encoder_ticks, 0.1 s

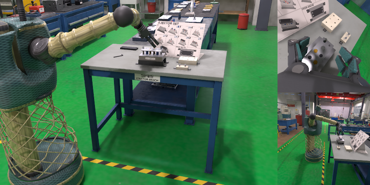R joints 127 48 50 104 70 72 91, 856 -378 166, 52 -37 -77, -58 -82 0, 90. Torso joints 552. Base. Camera -621 -1765 706, 62 66 -42, 72 -69 -3
3496,2600,2619,3229,2843,2868,3087,90,552,0,0,2048

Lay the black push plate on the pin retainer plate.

3502,2576,2628,3216,2864,2883,3093,91,552,0,0,2048
